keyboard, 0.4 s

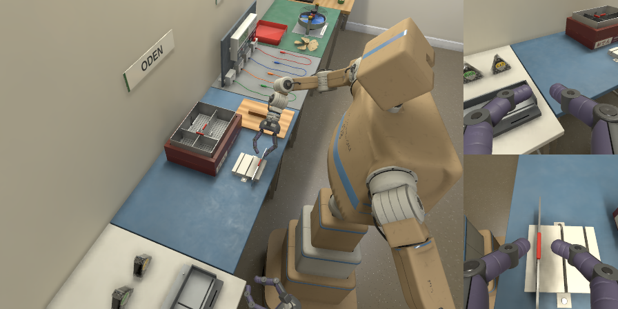R 140 1036 902, -30 64 -71, -92 0 39, 22, tips 0 -19 146, 0 19 146. L 68 891 288, -63 34 70, 74 0 67, 18, tips 0 18 146, 0 -17 146. Base. Camera 1150, 1 76 65, 100 -1 0

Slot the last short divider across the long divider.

R> f2 x1 L> x1
